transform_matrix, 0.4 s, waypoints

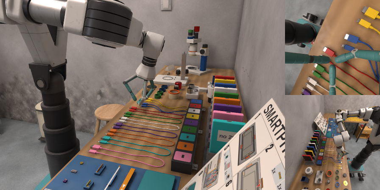R 363 81 19, -28 3 -96, 95 -11 -28, 12, tips 0 -12 167, 11 6 167, -10 6 167. Base. Camera 611 -766 409, -23 90 -36, 97 25 -1
matrix: 0.110 0.954 -0.280 0.363 0.994 -0.107 0.026 0.081 -0.005 -0.281 -0.960 0.019; gripper: 0.012; thumb: 0.000 -0.012 0.167; index: 0.011 0.006 0.167; middle: -0.010 0.006 0.167
base: 0.000 0.000 0.000

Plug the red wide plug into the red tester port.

matrix: 0.102 0.995 0.008 0.386 0.995 -0.102 -0.002 0.070 -0.001 0.008 -1.000 0.010; thumb: 0.000 -0.012 0.168; index: 0.011 0.006 0.168; middle: -0.011 0.006 0.168
